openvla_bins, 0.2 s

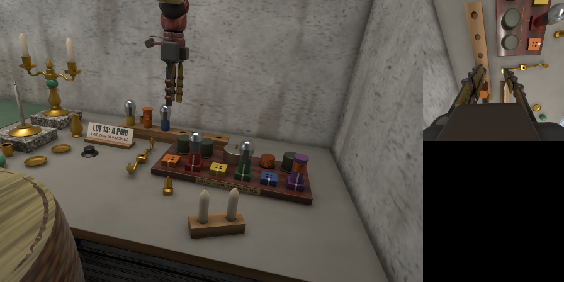R -131 -144 907, -8 92 39, -22 37 -90, 50. Camera 423, 8 -91 -40

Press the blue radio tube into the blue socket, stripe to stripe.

115 119 149 124 181 150 97
